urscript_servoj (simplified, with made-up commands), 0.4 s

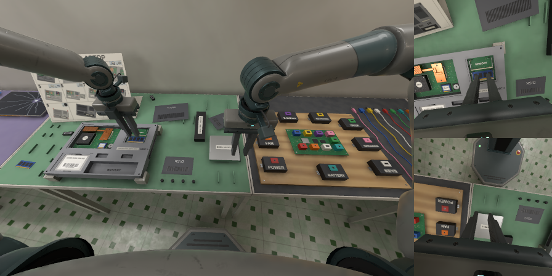R joints 104 31 -99 134 -82 81 102, 413 -99 135, 0 0 -100, 0 100 0, 30. L joints -50 136 31 118 105 -54 54, 522 319 84, 0 -1 -100, 0 -100 1, 20. Torso joints 622. Base. Camera 131 3 559, 62 2 -78, 3 -100 0
right: servoj([1.8205, 0.5411, -1.7247, 2.3409, -1.4385, 1.4062, 1.7767])
right: rq_move(196)
left: servoj([-0.8783, 2.3668, 0.5478, 2.0624, 1.8251, -0.9358, 0.9486])
left: rq_move(215)
set_torso([0.622])
set_base([0.000, 0.000, 0.0000])

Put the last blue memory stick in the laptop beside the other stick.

left: servoj([-0.8511, 2.3510, 0.5306, 2.0590, 1.8106, -0.9512, 0.9428])
set_base([0.000, 0.000, -0.0001])
